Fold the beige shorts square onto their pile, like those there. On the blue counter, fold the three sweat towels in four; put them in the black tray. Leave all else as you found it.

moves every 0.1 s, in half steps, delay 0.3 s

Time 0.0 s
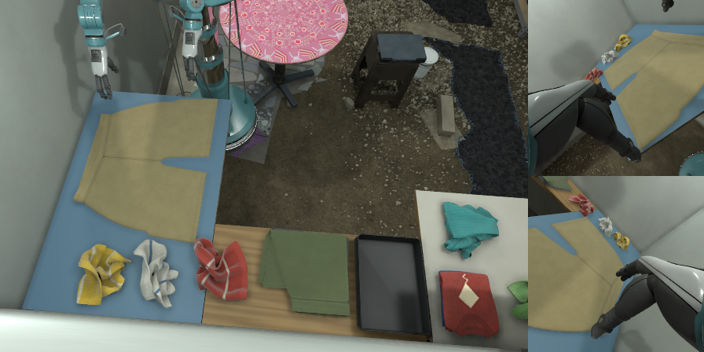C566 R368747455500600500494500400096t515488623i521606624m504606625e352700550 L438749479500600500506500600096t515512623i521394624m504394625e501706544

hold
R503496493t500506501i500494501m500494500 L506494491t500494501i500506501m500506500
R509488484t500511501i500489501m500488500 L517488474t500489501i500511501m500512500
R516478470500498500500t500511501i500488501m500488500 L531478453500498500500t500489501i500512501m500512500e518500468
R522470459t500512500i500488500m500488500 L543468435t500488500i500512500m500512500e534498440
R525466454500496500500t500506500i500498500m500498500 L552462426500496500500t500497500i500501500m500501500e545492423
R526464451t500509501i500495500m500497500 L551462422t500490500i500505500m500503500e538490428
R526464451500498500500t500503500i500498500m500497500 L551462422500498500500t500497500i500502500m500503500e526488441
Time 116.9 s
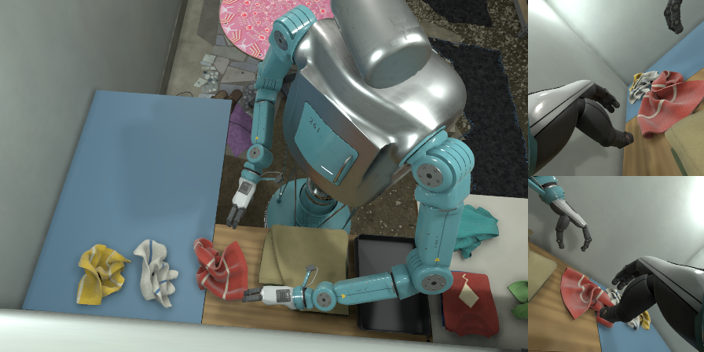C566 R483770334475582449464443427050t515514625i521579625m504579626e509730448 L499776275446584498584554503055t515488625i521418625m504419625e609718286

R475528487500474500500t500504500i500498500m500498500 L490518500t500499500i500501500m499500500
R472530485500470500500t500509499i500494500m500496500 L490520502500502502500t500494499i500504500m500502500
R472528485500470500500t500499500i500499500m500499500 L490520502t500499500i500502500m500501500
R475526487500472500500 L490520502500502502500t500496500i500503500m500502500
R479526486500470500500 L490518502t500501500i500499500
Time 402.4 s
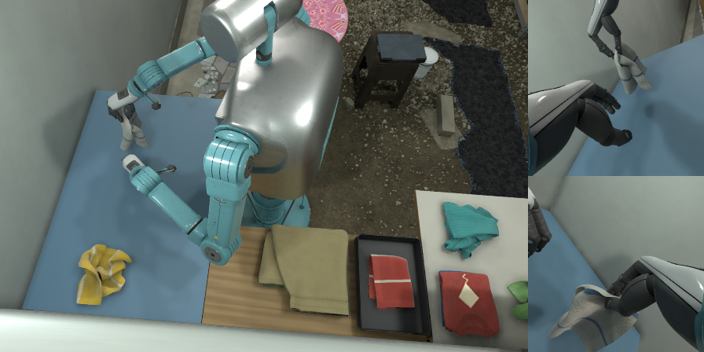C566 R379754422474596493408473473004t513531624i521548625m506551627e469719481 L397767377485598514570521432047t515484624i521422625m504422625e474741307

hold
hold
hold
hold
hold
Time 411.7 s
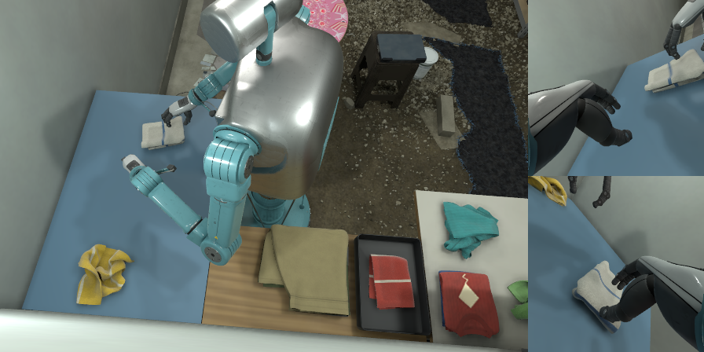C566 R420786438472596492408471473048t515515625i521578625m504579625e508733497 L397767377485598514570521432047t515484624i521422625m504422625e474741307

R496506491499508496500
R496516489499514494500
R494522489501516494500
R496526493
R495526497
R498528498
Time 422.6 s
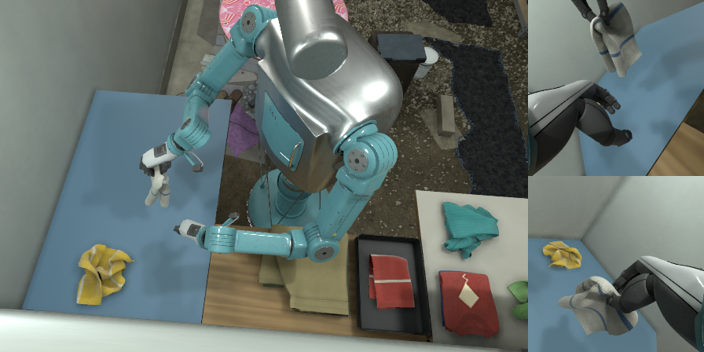C566 R425737358477597494406476476007t513536624i519557625m504559625e453730430 L454766318492600503594509467047t515484624i521422625m504422625e552737310

B495499520
B497500511
B499500505
B499502507
B498505514
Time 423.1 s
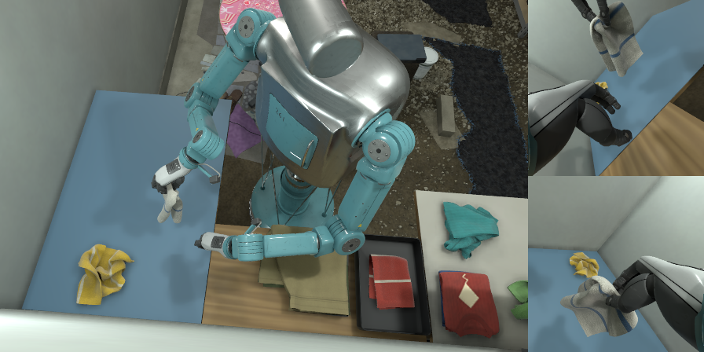C566 R434737347478597492409476465007t514536624i519558625m504559625e453730423 L468766311491600502597509478047t515484624i521422625m504422625e563737314

B497507524
B497510532
B496512540
B495514547
B494516554
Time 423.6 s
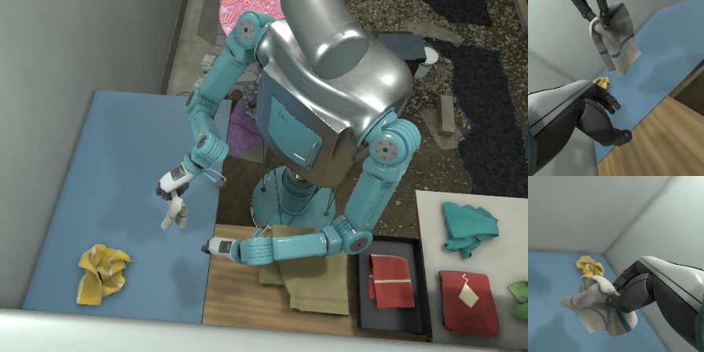C566 R440737340478597490411476460007t514536624i519558625m504558625e455730415 L475766305491600501598509484047t515484624i521422625m504422625e572737314

B493518560
B492519565
B491520570
Rt503530486 B491521574
B491523577
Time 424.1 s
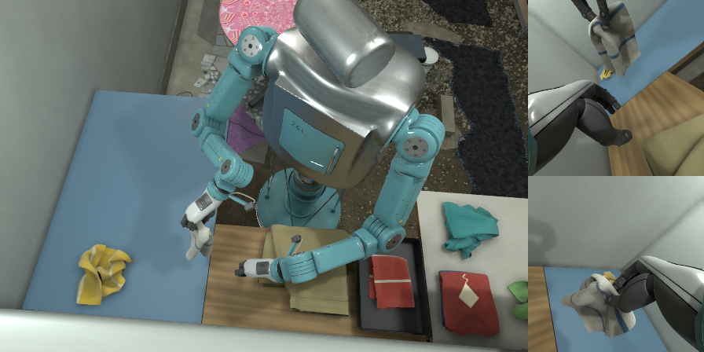C566 R463737315481597486421476443007t516536624i519558625m504558625e464730391 L505766289491600500600509504047t515484624i521422625m504422625e600737317

B491524579
B490524580
B490523581
B490523581
B490523579
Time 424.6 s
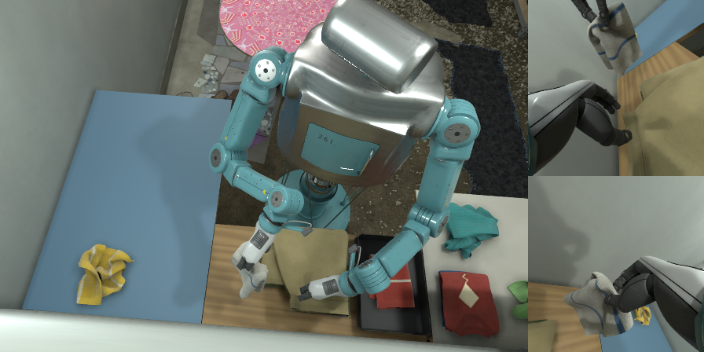C566 R506737289486597481441476423006t518537624i518559625m504557625e484730362 L553766276492600497594509532047t515484624i521422625m504422625e637737331

B490523577
B491522574
B492520570
B493519565
B493518560
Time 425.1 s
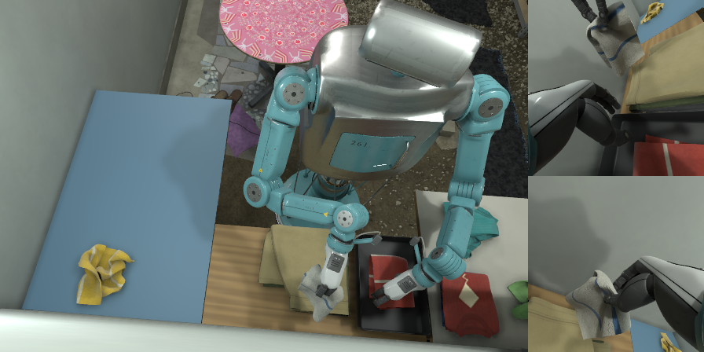C566 R556737277492597478467476409005t520537624i518559625m504557624e513730340 L605766279493600495580509559047t515484624i521422625m504422625e667737356

B494516554
B495514547
B495512540
B496509532
B497507524
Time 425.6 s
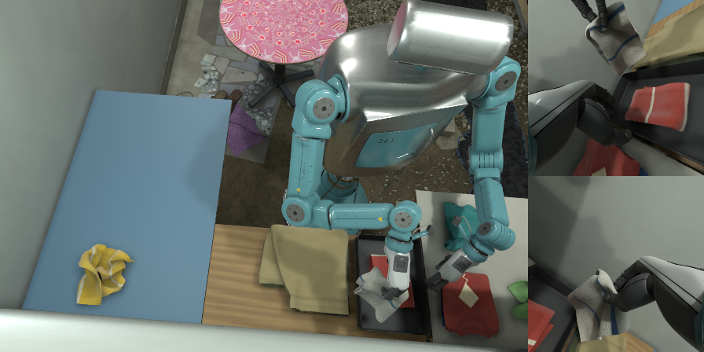C566 R595737279497597476489476403005t521538624i518559625m504556624e538730330 L643766292494600493564509576047t515484624i521422625m504422625e684737380

B499505516
B500502507
hold
hold
hold
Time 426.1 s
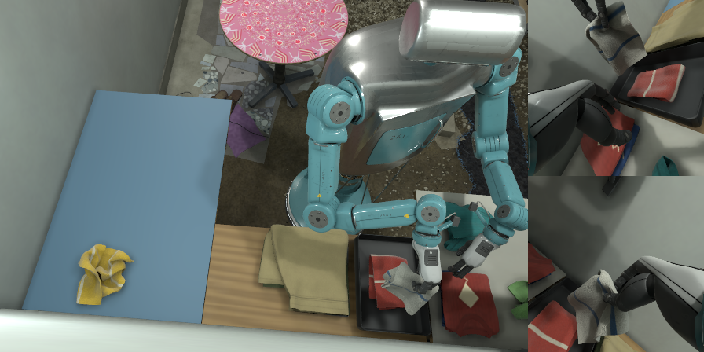C566 R611737282500597476499476403004t522538624i518559625m504555624e547730328 L657766300495600493556509582047t515484624i521422625m504422625e689737390

hold
hold
hold
hold
hold
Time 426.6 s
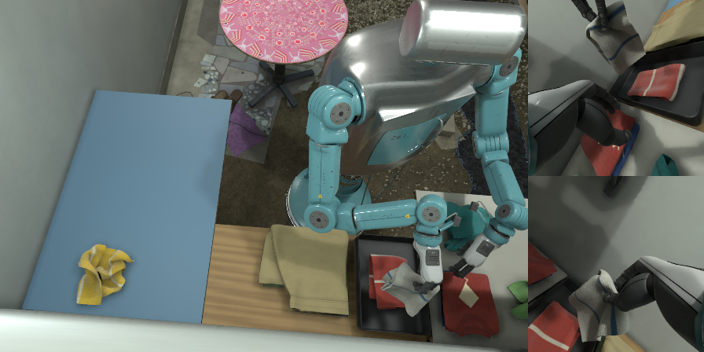C566 R611737281500597476499476403004t522538624i518559625m504555624e547730328 L657766299495600493556509582047t515484624i521422625m504422625e689737389

hold
hold
hold
hold
hold
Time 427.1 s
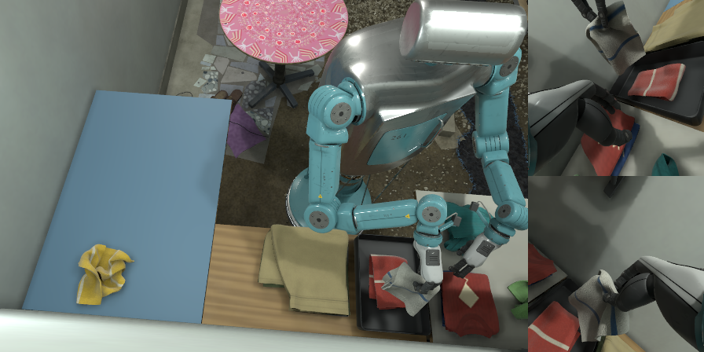C566 R611737282500597476499476403004t522538624i518559625m504555624e547730328 L657766299495600493556509582047t515484624i521422625m504422625e689737389

hold
hold
hold
hold
hold
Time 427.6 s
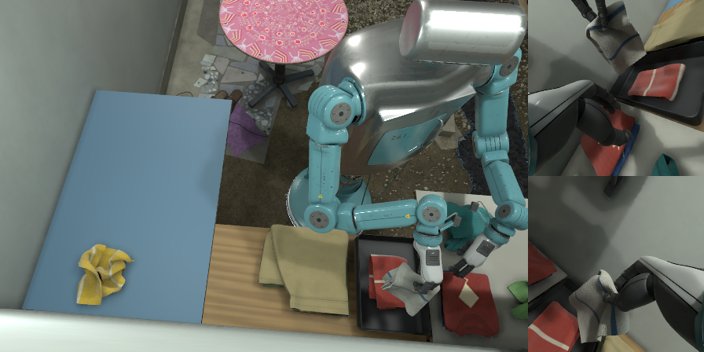C566 R611737282500597476499476403004t522538624i518559625m504555624e547730328 L657766299495600493556509582047t515484624i521422625m504422625e689737389

hold
hold
hold
hold
R499504494500496500500
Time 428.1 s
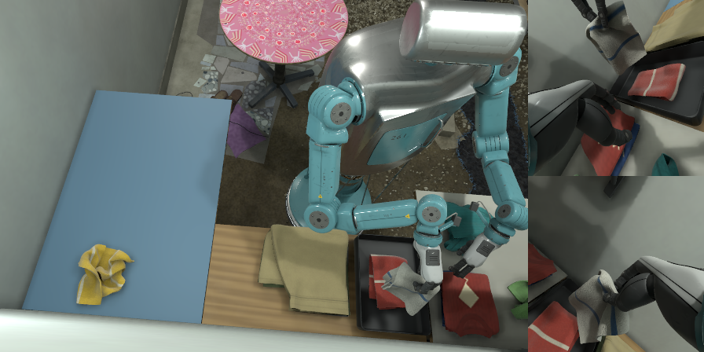C566 R611737282500597476499476403004t522538624i518559625m504555624e547730328 L657766299495600493556509582047t515484624i521422625m504422625e689737389

R499508486500490500500
R497512478500484500500
R496516472500480500500
R496518472500476500500
R497518474500476500500t497528487
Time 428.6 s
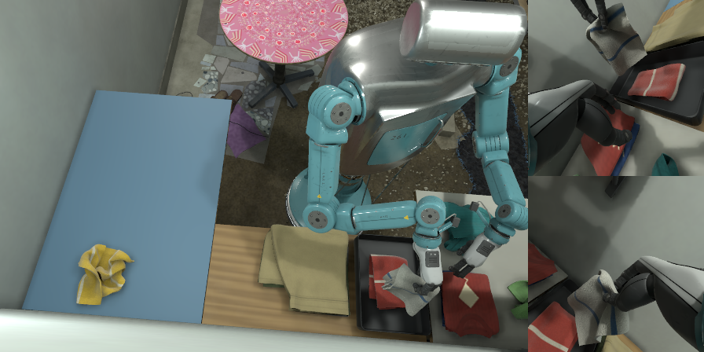C566 R611738280501597476503476403004t522538624i518559625m504555624e544730327 L657766299495600493556509582047t515484624i521422625m504422625e689737389

R497518478500476498500
R497518478500478498500
R498520480500478498500i502481492
R498524480498478500500
R498530480498480500500
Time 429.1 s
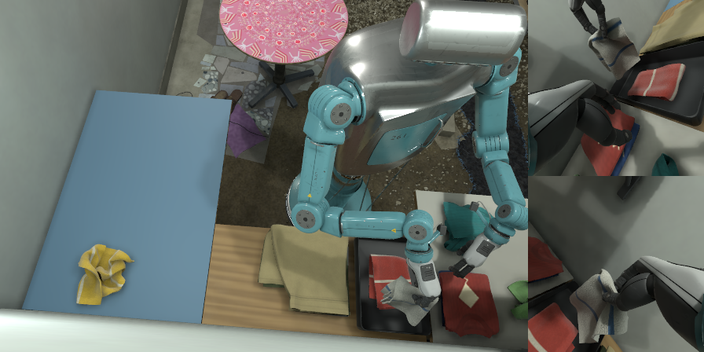C566 R610743273506597477523476406003t523539624i518559625m504555623e535729327 L657766299495600493556509582047t515484624i521422625m504422625e689737389

R498534482498480498500
R497532488498484498500
R499524494498488498500
R500512498
hold
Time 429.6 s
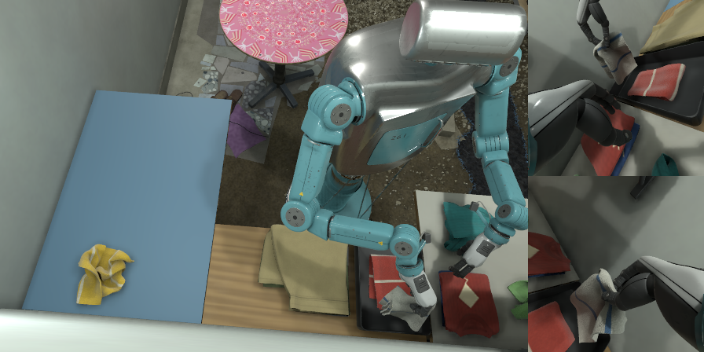C566 R610751268510597477540475412003t525539624i520559625m504554623e529728328 L657766299495600493556509582047t515484624i521422625m504422625e689737389

hold
R500500500
hold
hold
hold
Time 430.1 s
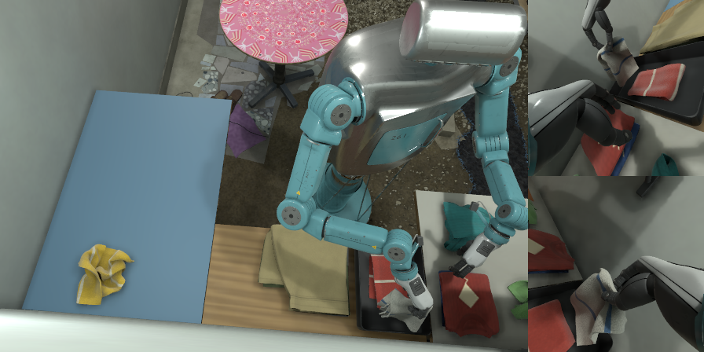C566 R610753267512596476543474413002t526539624i520559625m504554623e527728329 L657766299495600493556509582047t515484624i521422625m504422625e689737389

hold
hold
hold
hold
hold
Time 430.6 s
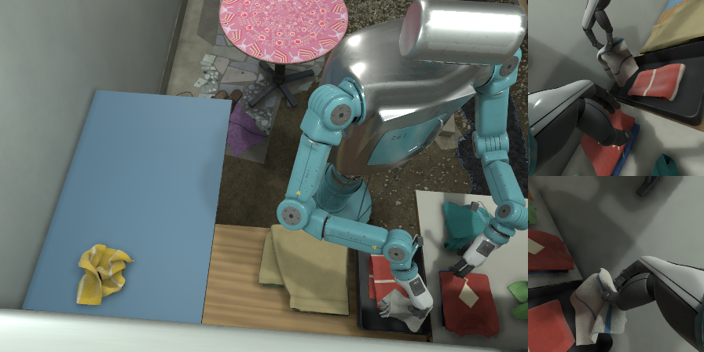C566 R610753267512596476542474413002t526539624i520559625m504554623e528728329 L657766299495600493556509582047t515484624i521422625m504422625e689737389

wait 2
R500508500500498500500
R500518502
R502528508
R503534514498498498500
R501532522495500497500e488512521
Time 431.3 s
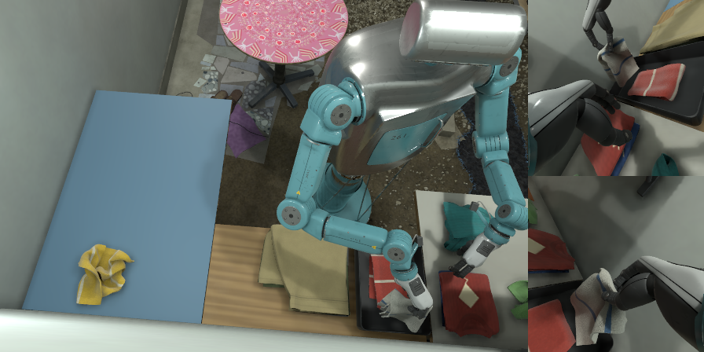C566 R610755267512597477543474414002t526539624i520559625m504554623e527728329 L657766299495600493556509582047t515484624i521422625m504422625e689737389

R498526531495500497500
R497520535493502497500
R500520537
R500520539495502497500
R500522537495502497500
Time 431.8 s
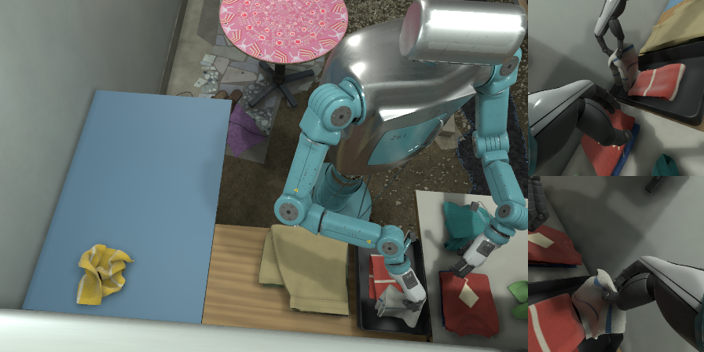C566 R610762274513595473542470414002t526539624i520559625m504554623e525732335 L657766299495600493556509582047t515484624i521422625m504422625e689736389

R499522535495502497500
R499524533496504499500
R499524535496504499500
R499524535496504499500
R499524535496502499500
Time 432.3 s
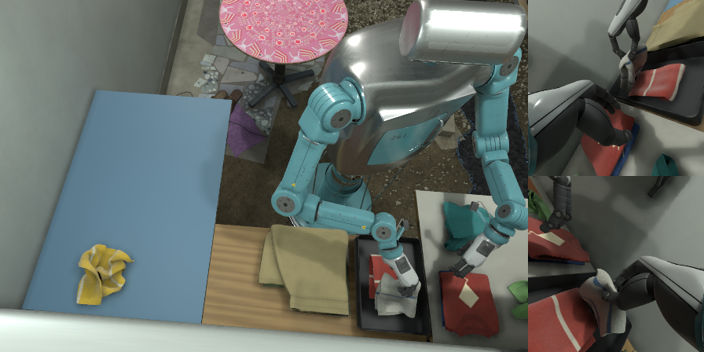C566 R610768283515594469539465415002t525539624i520559625m504554623e524737343 L657766299495600493556509582047t515484624i521422625m504422625e689736389

R499526533496502499500
R499526533496504499500e498512527
R499526533496504499500
R501526533496504499500
R501526533496504499500
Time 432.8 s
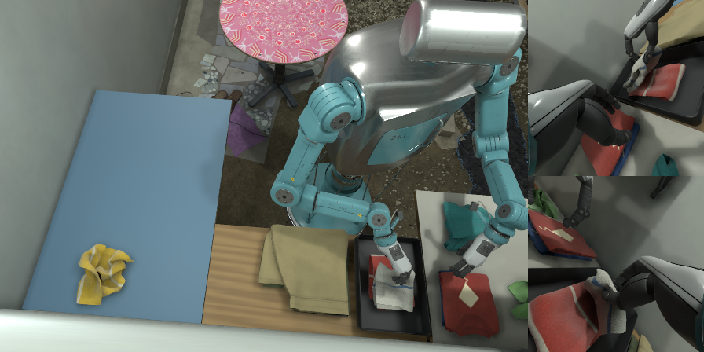C566 R609774292515592465536462415002t525539624i520559625m504554623e523741352 L657766299495600493556509582047t515484624i521422625m504422625e689737389

R501528533498506498500
R498528531498506498500
R500528531496504499500
R500526531496504499500
R502522526
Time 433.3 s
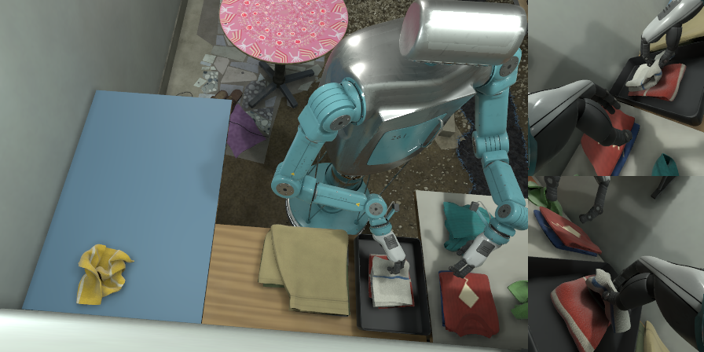C566 R609781300514591462531459414002t525540624i520560625m504555623e524744361 L657766299495600493556509582047t515484624i521422625m504422625e689737389

R500516518498502498500
R500508508
hold
hold
hold
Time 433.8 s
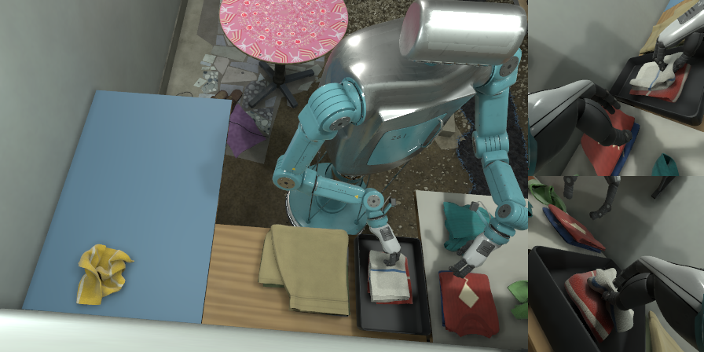C566 R609786305514590459529456415002t525540624i521560625m504555624e525745366 L657766299495600493556509582047t515484624i521422625m504422625e689737389

hold
R500502500498502500500
R500502502498506500500
R501502506498510498500
R502500508496512499500
R502502508494512499500
R503502505494512499500
R501504506496512499500
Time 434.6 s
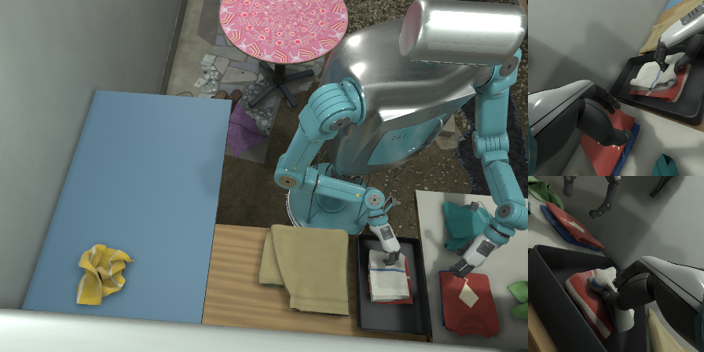C566 R610787306513589457524455414003t525540624i521560625m504555624e527746369 L657766299495600493556509582047t515484624i521422625m504422625e689737389

R502502508496512499500e518504508
R501502506496510501500
R503500503496506501500
R500500502498504500500
hold
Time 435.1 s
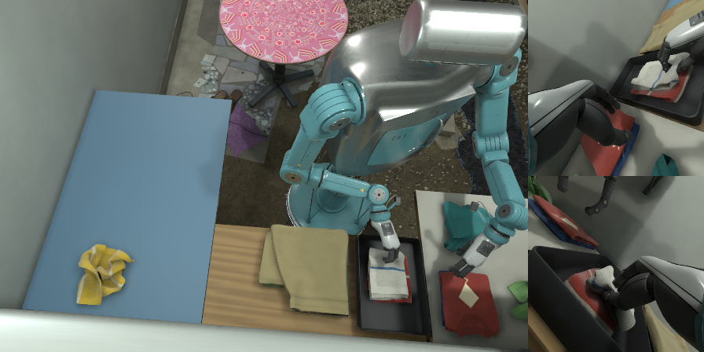C566 R610787308508587452515451414003t524540624i521560625m504556624e532747372 L657766299495600493556509582047t515484624i521422625m504422625e689737389

R500500500
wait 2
R500498500t495523490i499483493m500495498
Rt493505497i500496498m500505500
R500496500502500500500t492485501i501511500m500516501
Rt492478501i501515500
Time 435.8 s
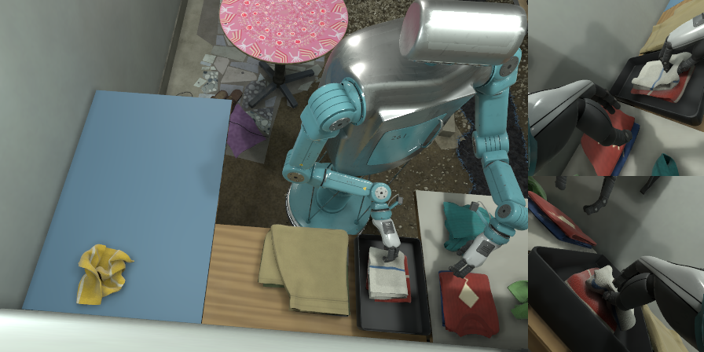C566 R610787308507587451513450414003t524540624i520560625m504556624e533748373 L657766299495600493556509582047t515484624i521422625m504422625e689737389

R500498500t493477501i501516500m500518501
R500498500t497485500i500509500m500509501
R500496500502500500500t499495500i500502500m500504500
R500496502t500501500
hold
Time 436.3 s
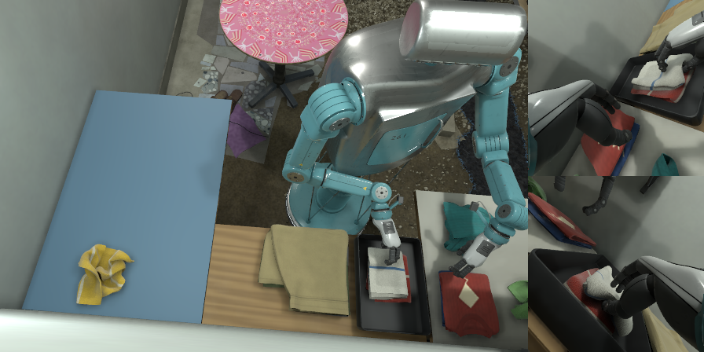C566 R610786308507587451513451414045t515516625i521577626m504577625e533748373 L657766299495600493556509582047t515484624i521422625m504422625e689737389

R500496500502498500500
R500496500
R500496500
hold
hold
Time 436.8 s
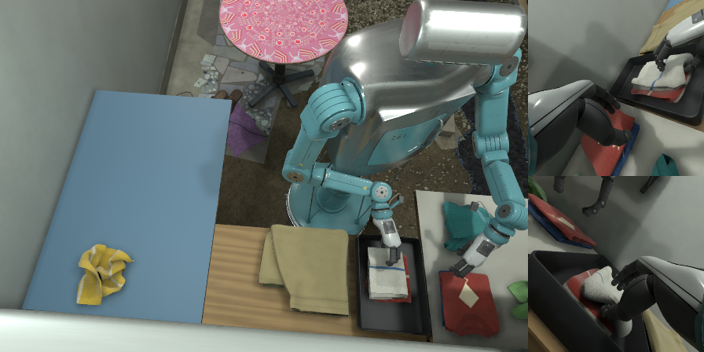C566 R610785308508588453513452413044t515517625i521576626m504576625e532748373 L657766299495600493556509582047t515484624i521422625m504422625e689737389

hold
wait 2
R500494508502502502500
R499486516504502501500
R496474521506500501500
R494464522509500502500
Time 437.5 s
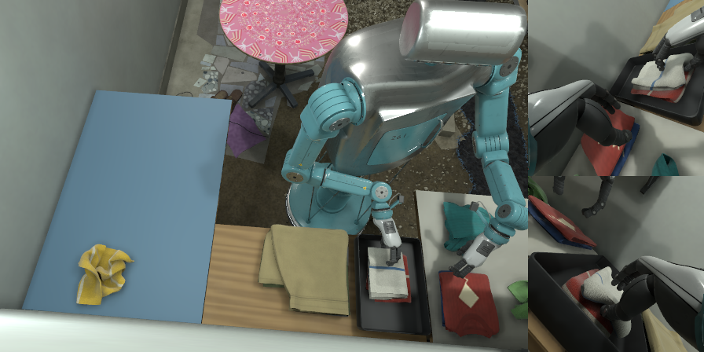C566 R610785309507588454513453413044t515517625i521576626m504576625e533748373 L657766299495600493556509582047t515484624i521422625m504422625e689737389

R494456518511502504500
R494450511513504503500
R493450506513506501500
R490450502513506501500e511502494
R487450499513502501500
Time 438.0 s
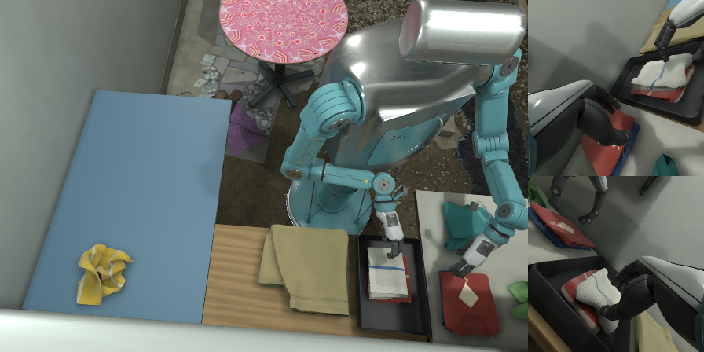C566 R609775314505592461513461409044t515517625i521576626m504576625e533748376 L657766299495600493556509582047t515484624i521422625m504422625e689737389

R489450496513500501500
R489452494511500502500
R486454491511502502500
R488462490509502502500
R492472491506500501500
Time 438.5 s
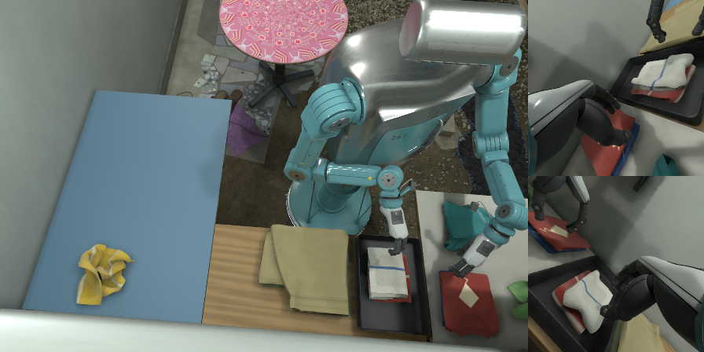C566 R606762314503596472511471405044t515517625i521576626m504576625e536748374 L657766299495600493556509582047t515484624i521422625m504422625e689737389

R495486495
hold
hold
hold
hold
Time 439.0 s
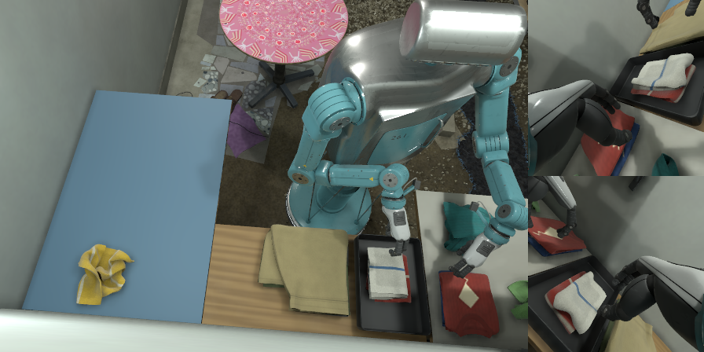C566 R603756313502597476511476404044t515517625i521576626m504576625e538748371 L657766299495600493556509582047t515484624i521422625m504422625e689737389

B500499499
B500495493
B501487481
B501478468
B502469455
R498500498 B502462445
B501457437
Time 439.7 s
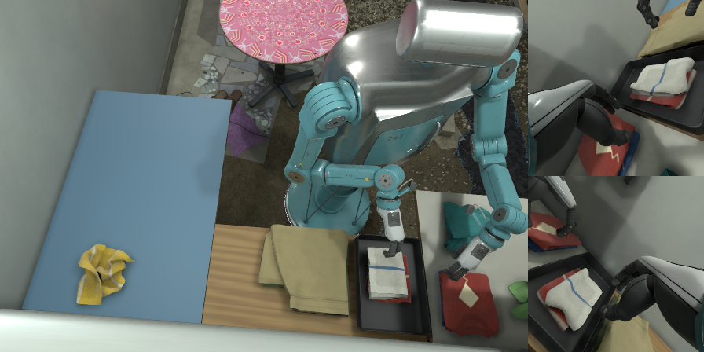C566 R594756311501597476506476403044t515517625i521576626m504576625e531748372 L646766295495600493561509579047t515484624i521422625m504422625e683737382

B500453431
B500450427
B501450426
B501451428
B501454433
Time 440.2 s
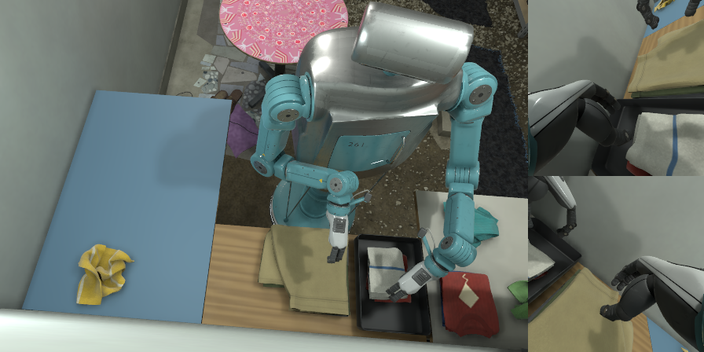C566 R547756307495597477482476405044t515517625i521576626m504576625e502748383 L594766279493600495578509562047t515484624i521422625m504422625e651737355

B501459440
B501465449
B501473460
B501481472
B500490485
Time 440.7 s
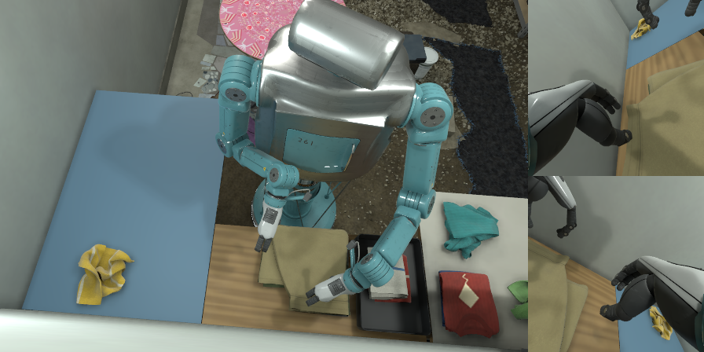C566 R500756316490597478459476412044t515517625i521576626m504576625e475748400 L539766277492600496591508541047t515484624i521422625m504422625e613737337

B502497492
B508497487
B517492472
B526486457
B533482445
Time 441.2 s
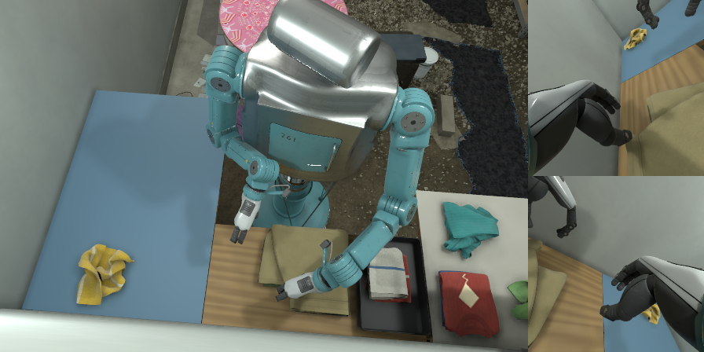C566 R489756320488597479453476415044t515517625i521576626m504576625e469748405 L525766278492600497594509534047t515484624i521422625m504422625e602737332

B537479437
B540477432
B541477430
B540478431
B537479436
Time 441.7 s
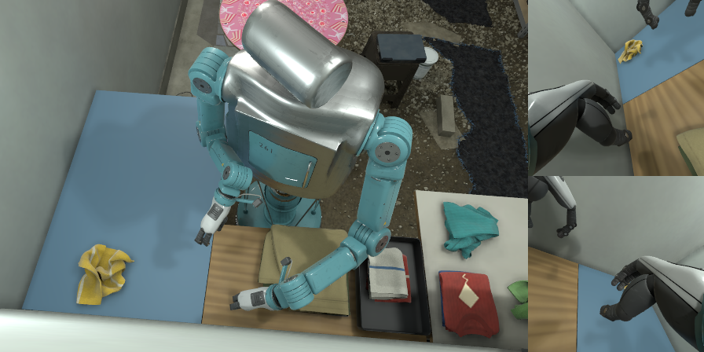C566 R457756318484597482436476427044t515517625i521576626m504576625e456748406 L483766270491600499599509514047t515484624i521422625m504422625e571737307

B532482444
B525486455
B518490469
B510495484
hold
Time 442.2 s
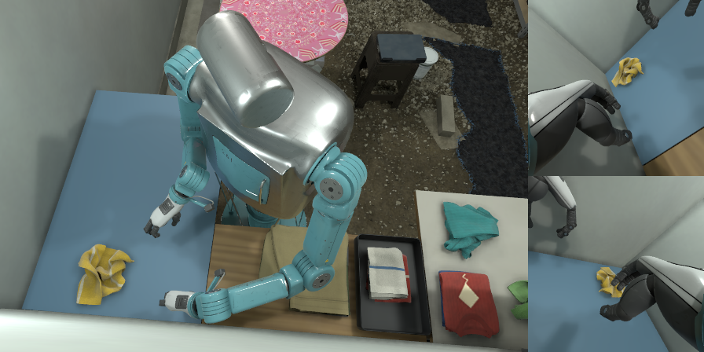C566 R424756325481597486421476444044t515517625i521576626m504576625e443748410 L438766272492600501599508491047t515484624i521422625m504422625e533737287

hold
hold
hold
hold
hold
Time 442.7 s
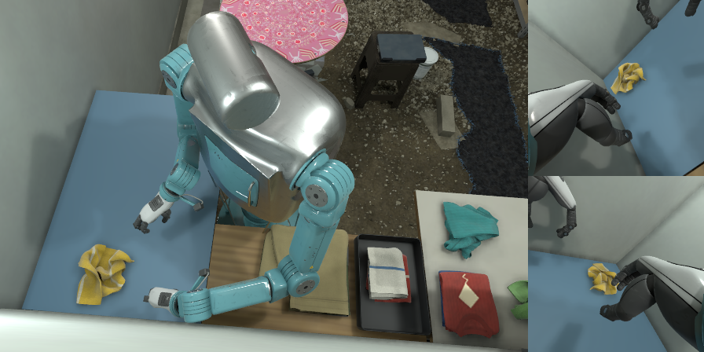C566 R420756326480597487419476446044t515517625i521576626m504576625e442748411 L433766273491600501599509488047t515484624i521422625m504422625e528737286

hold
Le505492487
Le514478462
Le519464447
Le518456443
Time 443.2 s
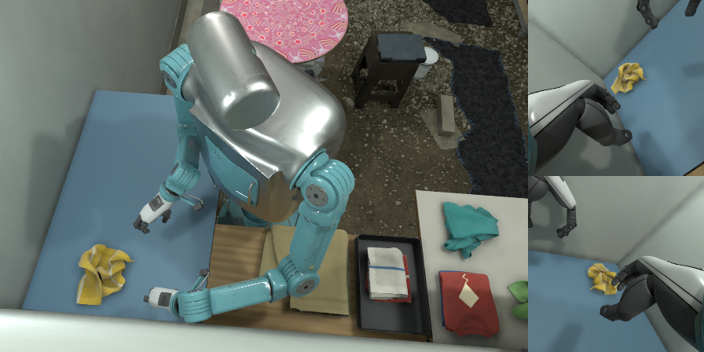C566 R420756326480597487419476446044t515517625i521576626m504576625e442748411 L433766273491600501599509488047t515484624i521422625m504422625e528736285

Le515452446
L500500500e511452448
Le506450452
Le503448454
Le499448459
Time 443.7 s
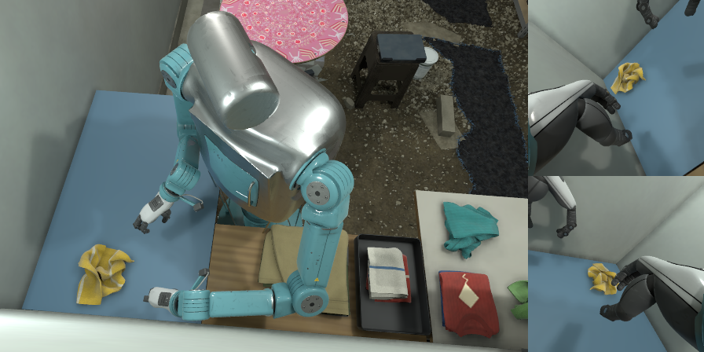C566 R420756326480597487419476446044t515517625i521576626m504576625e442748411 L433766273491600500599509488047t515484624i521422625m504422625e532725271

Le496448464
Le493446467
L500506502
hold
hold
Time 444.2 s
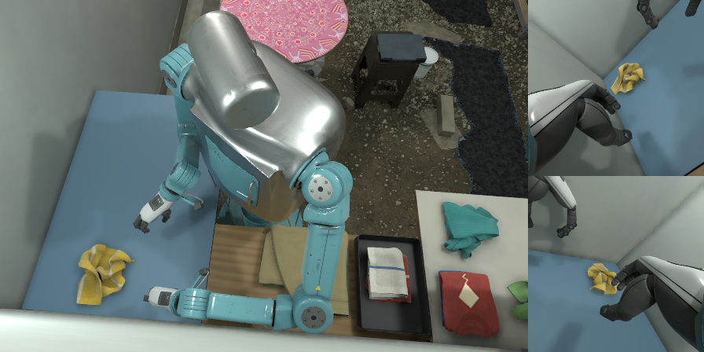C566 R420756326480597487419476446044t515517625i521576626m504576625e442748411 L433766273491600501599509488047t515484624i521422625m504422625e532716264

hold
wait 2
Le500524518
Le499544535
Le497552544
Le493548544
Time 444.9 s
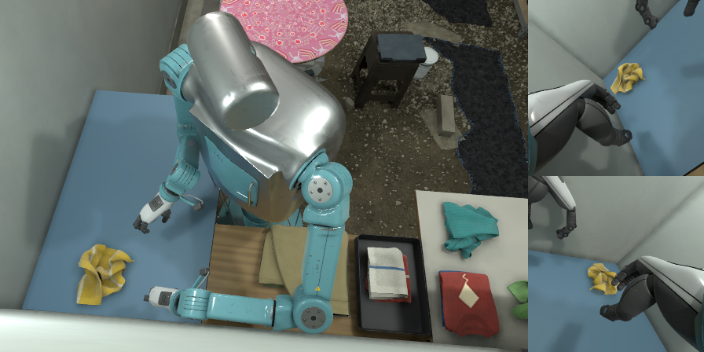C566 R420756326480597487419476446044t515517625i521576626m504576625e442748411 L433767273491600501599509488047t515484624i521422625m504422625e533719265

Le490546547
Le487544552
Le481542555
Le482534549
hold
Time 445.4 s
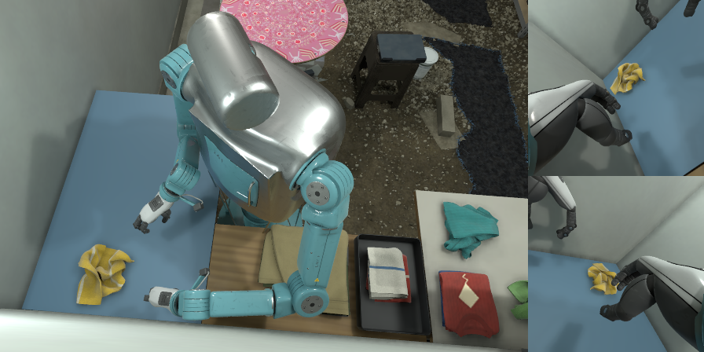C566 R420756326480597487419476446044t515517625i521576626m504576625e442748411 L433767273491600501599509488047t515484624i521422625m504422625e531731277

hold
hold
R479504496502498500500
R456508493502494498500
R428514491503490497500
